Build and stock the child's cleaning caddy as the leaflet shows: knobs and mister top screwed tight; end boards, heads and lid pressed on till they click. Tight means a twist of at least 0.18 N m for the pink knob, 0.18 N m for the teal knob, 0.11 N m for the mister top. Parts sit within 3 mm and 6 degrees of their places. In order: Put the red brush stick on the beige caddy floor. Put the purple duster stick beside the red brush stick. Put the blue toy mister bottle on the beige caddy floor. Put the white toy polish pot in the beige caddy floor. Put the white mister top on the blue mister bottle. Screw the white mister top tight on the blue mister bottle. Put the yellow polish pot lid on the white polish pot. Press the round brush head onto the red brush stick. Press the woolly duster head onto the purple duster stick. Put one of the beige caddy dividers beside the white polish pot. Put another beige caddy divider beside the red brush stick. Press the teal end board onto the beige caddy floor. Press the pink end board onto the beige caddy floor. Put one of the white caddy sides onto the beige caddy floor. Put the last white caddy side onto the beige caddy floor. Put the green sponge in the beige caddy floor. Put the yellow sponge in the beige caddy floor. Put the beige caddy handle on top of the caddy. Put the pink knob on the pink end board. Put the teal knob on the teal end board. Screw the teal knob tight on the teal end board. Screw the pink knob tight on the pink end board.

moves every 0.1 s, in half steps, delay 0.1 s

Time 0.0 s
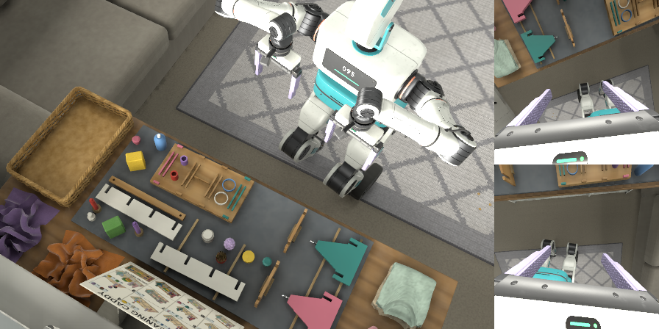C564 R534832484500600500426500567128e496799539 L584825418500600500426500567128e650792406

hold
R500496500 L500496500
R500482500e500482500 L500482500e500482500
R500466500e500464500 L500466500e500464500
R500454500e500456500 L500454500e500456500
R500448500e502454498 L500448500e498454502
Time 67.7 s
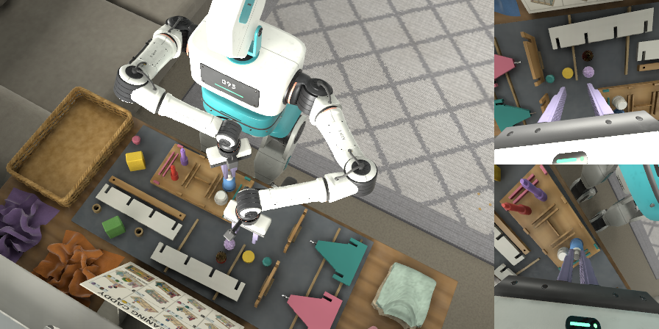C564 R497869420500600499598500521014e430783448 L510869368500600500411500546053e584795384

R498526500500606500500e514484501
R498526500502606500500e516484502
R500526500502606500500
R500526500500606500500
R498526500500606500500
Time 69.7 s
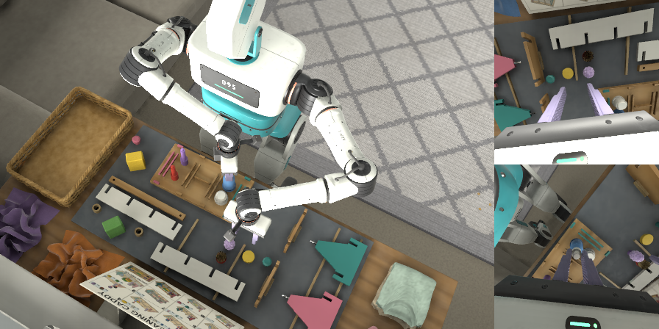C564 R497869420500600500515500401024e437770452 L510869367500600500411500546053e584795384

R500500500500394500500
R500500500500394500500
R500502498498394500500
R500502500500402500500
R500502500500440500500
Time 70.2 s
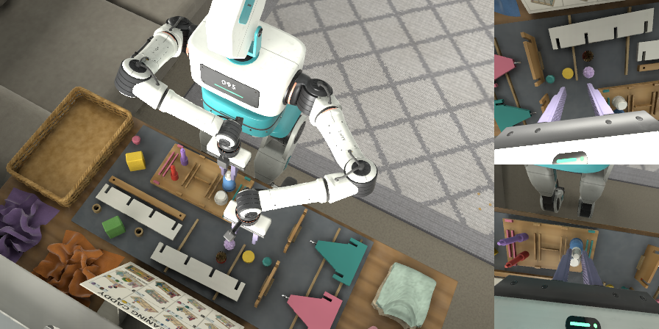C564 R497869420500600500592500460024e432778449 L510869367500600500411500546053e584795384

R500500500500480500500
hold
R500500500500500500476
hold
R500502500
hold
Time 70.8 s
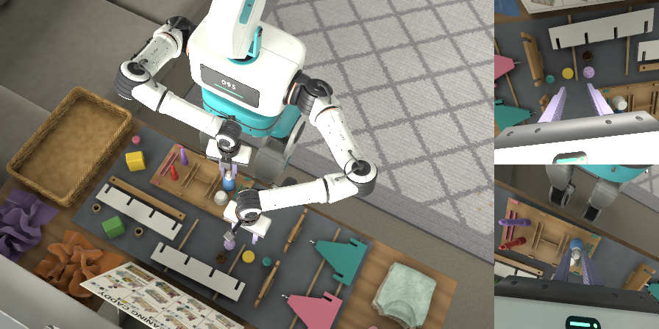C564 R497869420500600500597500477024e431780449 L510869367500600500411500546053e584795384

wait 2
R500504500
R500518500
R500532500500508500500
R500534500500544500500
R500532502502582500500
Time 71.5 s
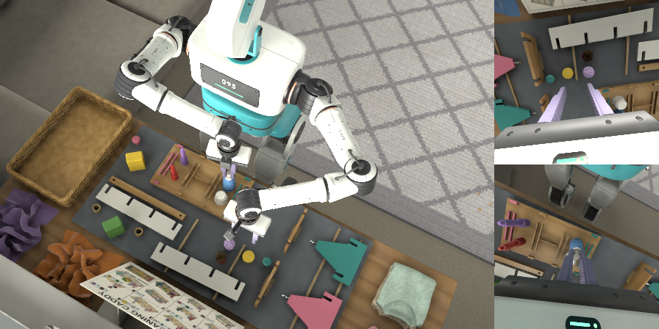C564 R497869419500600499597500475015e431780448 L510869368500600500411500546053e584795384

R498534502502600498500
R498534502502604498500
R500534502502606500500e524480503
R502534502502606500500
R502534502500606500500
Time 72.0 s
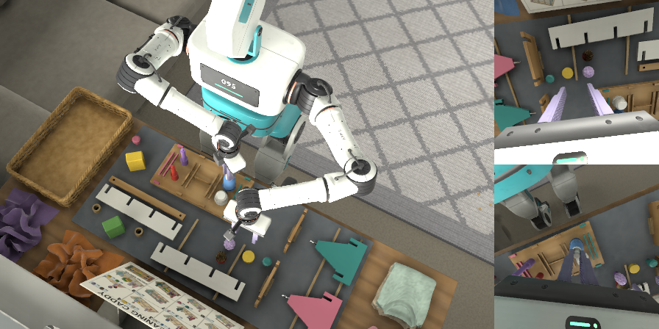C564 R497869419500600500542500409015e435774450 L510869368500600500411500546053e584795384

R502534500500598500500
R502534500500562500500
hold
hold
hold
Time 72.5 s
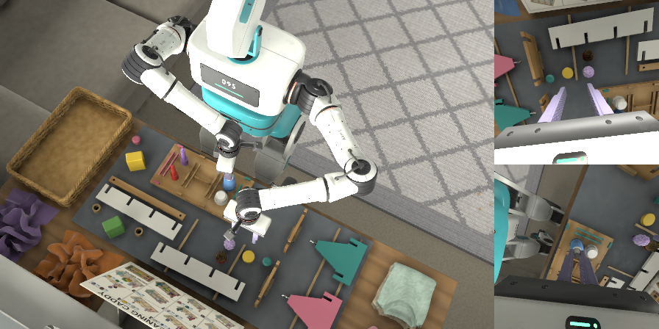C564 R497869420499600500478499403014e439768453 L510869368500600500411500546053e584795384

R500516498500502500515
R500502498500502500510
R500500498500500500500
R500500500500492500500
R500500500500456500500
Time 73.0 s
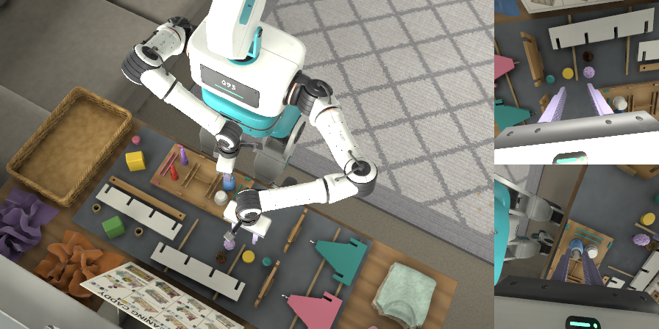C564 R497869420499600500478500402029e439768453 L511869367500600500411500546053e584796384

R500500498500418500500
R500500500500402500500
R500500500500398500500
R500500500500396500500
R500500500500396498500
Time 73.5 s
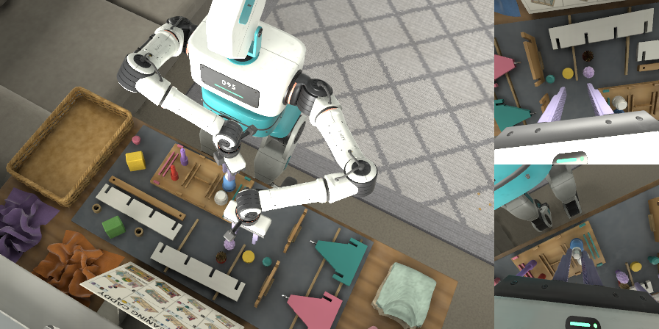C564 R497869420499600500556500417024e434774450 L510869367500600500411500546053e584795384

R500502500500398500500
R500502500500406500500
R502500500500442500500
R500500500500480500500
hold
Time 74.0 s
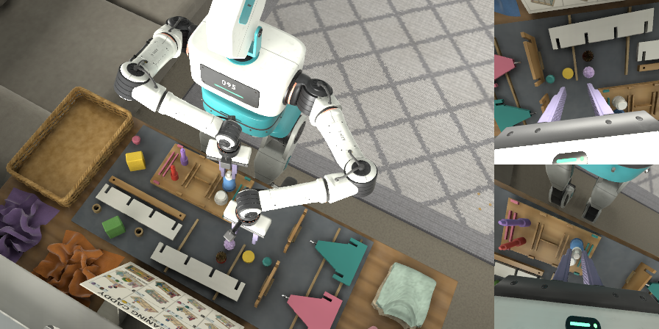C564 R497869420500600500598500478024e431781448 L510869367500600500411500546053e584795384

R500502500500500500476
hold
hold
hold
hold
hold
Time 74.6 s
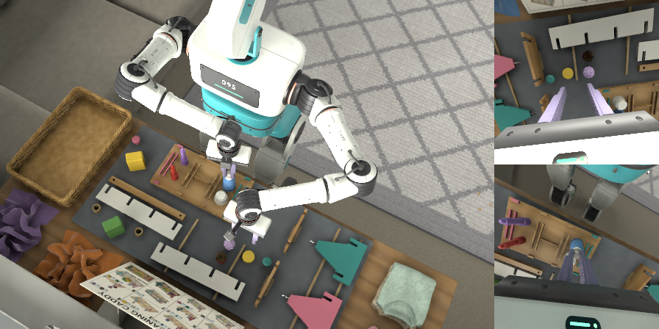C564 R497869420500600500598500479014e431781448 L510869367500600500411500546053e584795384

R500504500
R500520500
R500536500500508500500
R498540500500544500500
R498540502500582498500
R498540502502600498500
R500540502502606498500
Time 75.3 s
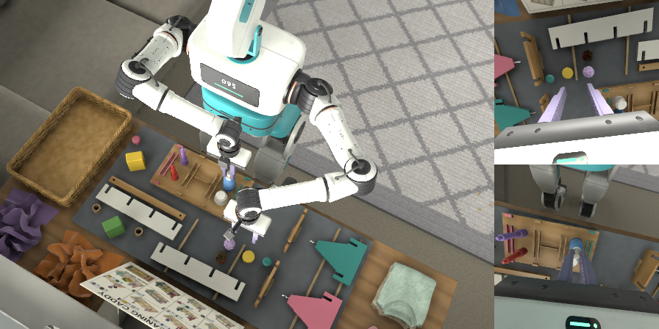C564 R497869419500600498586499450015e431779449 L510869368500600500411500546053e584795384

R500540502502606500500
R502540502502606500500
R502540502502606498500
R502540500500598498500
R502540500500562500500
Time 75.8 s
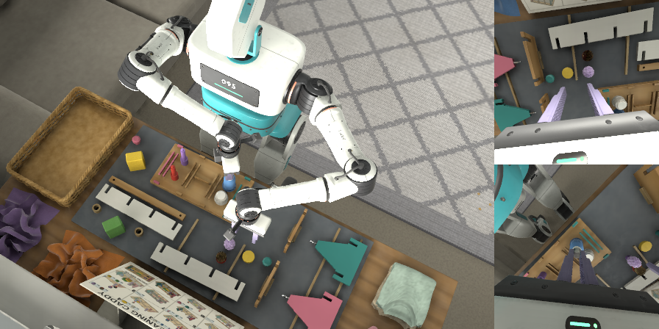C564 R496869420499600500506500400015e435773451 L510869368500600500411500546053e584795384

hold
hold
hold
R500530500
R500520500
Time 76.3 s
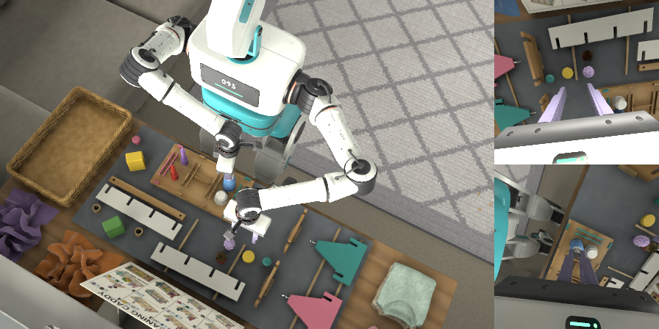C564 R497869420500600500479500402014e437771452 L510869368500600500411500546053e584795384

R500510500
R502502500500502500520
R502500500
R500500498500500500500
hold
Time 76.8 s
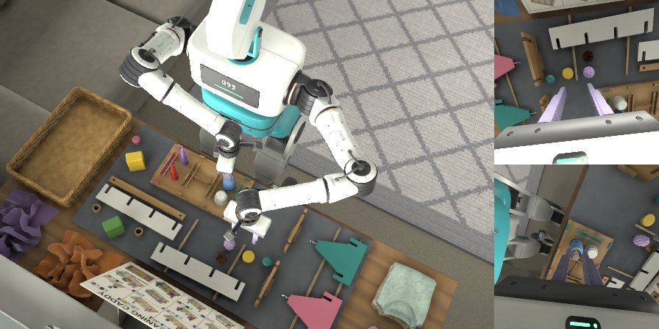C564 R497869420500600500478500402034e437770452 L511869367500600500411500546053e584795384

hold
hold
R498480500 L501508496500478500513
R488458497 L502514492500456500500
R456456486 L503518488500444500500
R421464476 L503522486500438500500
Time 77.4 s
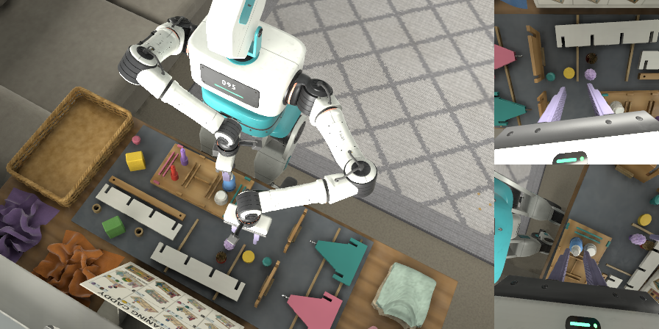C564 R496864419499600500479500402034e435768454 L511870366500600500405500531053e584796384

R395478468 L503526486500434500500e498500500
R381490465 L505526487500434500500
R375500463 L503526486500434500500
R375506461 L505528487500432500500
R375512461 L503530486500434500500
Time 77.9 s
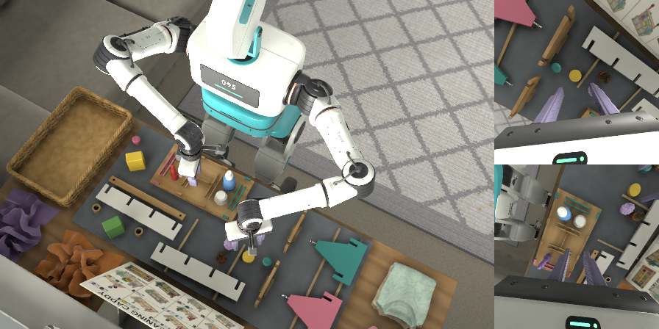C564 R467859411500600500479500402034e416770462 L512877363500600500405500469066e583797383

R375514461 L505532487500434500500
R375516461 L503532486500436500500
R381520465 L503532488500440502500e495508497
R398522471 L504530491500452502500e498502500
R421522476e487520501 L504524493500468500500e496506499
